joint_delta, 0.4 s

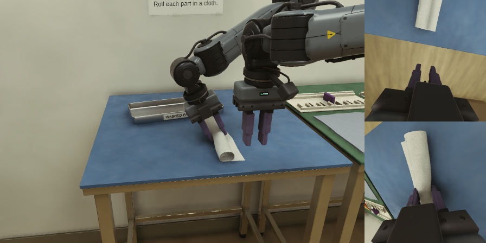R joints -7 -4 -11 73 6 -92 -84, 248 -152 25, -44 1 -90, 90 -1 -44, 32. L joints -12 17 -41 104 -32 -83 -14, 217 61 115, 0 0 -100, -100 1 0, 24. Torso joints 730. Base. Camera 434 597 405, -10 -91 -41, -99 12 -2

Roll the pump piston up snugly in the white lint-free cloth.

R465511487545503544507488 L499501499501500500501500 B500500500
